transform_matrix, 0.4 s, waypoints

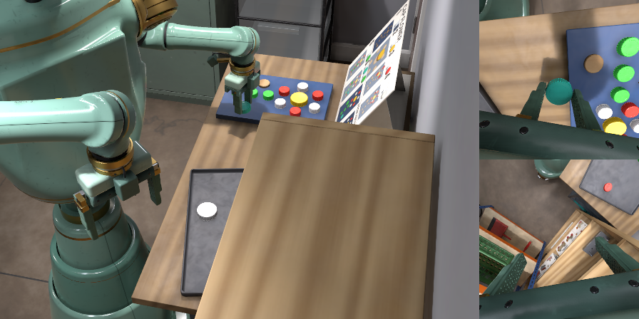R 482 -93 478, 0 0 -100, 0 100 0, 110. L 5 507 87, 0 -1 -100, -35 94 -1, 41. Base. Camera 1225 -389 1348, -58 42 -70, 61 79 -3
right matrix: -1.000 0.001 -0.001 0.482 0.001 1.000 0.003 -0.093 0.001 0.003 -1.000 0.478; gripper: 0.110
left matrix: -0.936 -0.353 0.003 0.005 -0.353 0.936 -0.012 0.507 0.002 -0.013 -1.000 0.087; gripper: 0.041
base: 0.000 0.000 0.000

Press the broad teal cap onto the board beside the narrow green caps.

left matrix: -0.935 -0.354 0.000 -0.052 -0.354 0.935 -0.008 0.539 0.003 -0.007 -1.000 0.079; gripper: 0.031
